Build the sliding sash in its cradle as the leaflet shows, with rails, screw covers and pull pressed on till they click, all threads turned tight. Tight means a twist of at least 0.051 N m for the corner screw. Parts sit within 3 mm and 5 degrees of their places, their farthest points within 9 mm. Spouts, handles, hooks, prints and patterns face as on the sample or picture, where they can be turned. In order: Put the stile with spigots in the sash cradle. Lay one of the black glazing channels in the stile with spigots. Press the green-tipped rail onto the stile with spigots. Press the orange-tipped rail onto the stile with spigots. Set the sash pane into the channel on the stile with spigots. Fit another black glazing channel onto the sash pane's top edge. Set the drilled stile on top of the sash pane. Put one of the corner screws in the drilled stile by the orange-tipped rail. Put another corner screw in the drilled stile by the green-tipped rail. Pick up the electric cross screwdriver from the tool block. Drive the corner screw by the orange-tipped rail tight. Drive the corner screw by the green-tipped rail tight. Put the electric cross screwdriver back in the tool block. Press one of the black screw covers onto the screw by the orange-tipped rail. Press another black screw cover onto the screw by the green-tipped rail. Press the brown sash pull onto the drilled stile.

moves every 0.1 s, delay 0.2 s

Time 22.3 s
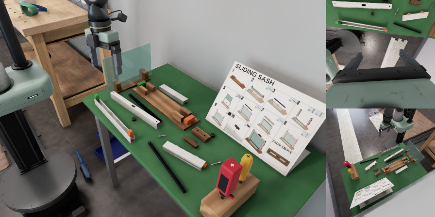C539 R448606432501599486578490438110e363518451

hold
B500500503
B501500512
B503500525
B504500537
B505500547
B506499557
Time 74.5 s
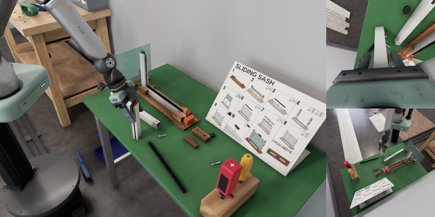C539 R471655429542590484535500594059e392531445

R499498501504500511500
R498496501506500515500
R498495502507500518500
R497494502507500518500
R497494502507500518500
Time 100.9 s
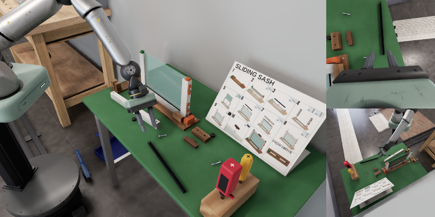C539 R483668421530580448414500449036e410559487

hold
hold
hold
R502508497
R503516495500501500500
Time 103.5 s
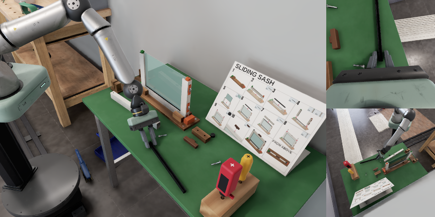C539 R484683415530579447413500450021e417572485

hold
R500500500500500500497
hold
R500500500500500500497
hold
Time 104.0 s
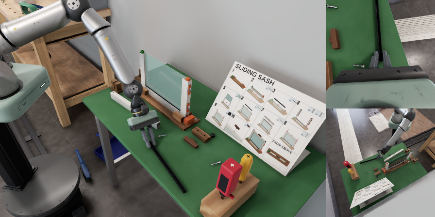C539 R484683415530579447413500450012e417572485

hold
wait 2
R499491502501500501500
R497482505502500502500
R493475511506499504500
R489471517510499506500
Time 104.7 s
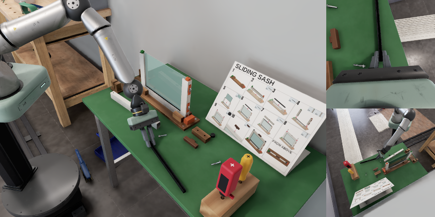C539 R484681416530580448413500450011e416570485

R484465521513499508500
R483461526515499510500
R482460525515499511500
R482461524516499511500
R481464523516498511500
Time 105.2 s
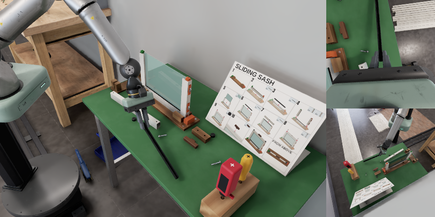C539 R477664426519592465414499449011e407546470

R481465521516498511500
R481467521516499511500
R481469520516499511500
R482472519516499512500
R482473518516499512500
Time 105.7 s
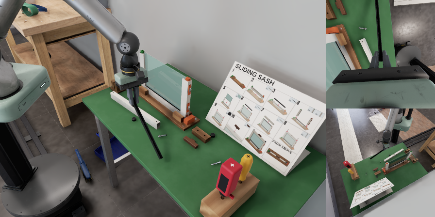C539 R468646437502600491416497446011e395532455

R482476518516499511500
R481478517516499511500
R482480517516499511500
R483482516516499511500
R483486516516499511500
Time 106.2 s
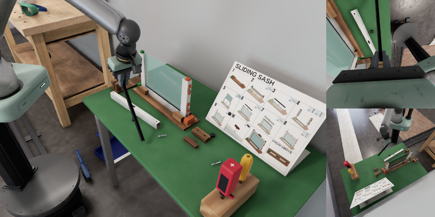C539 R456630448479595524418496443011e391530448

R483489516516498511500
R483491516516498511500
R483494516515499511500
R483497516515499511500
R484500517516499511500
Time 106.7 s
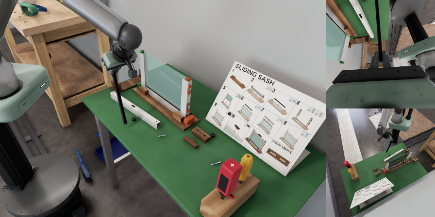C539 R447622457459577549421497439011e393532442

R486503517515499510500
R486505516514499510500
R488506513512499508500
R492507510509499506500
R495509507505500504500
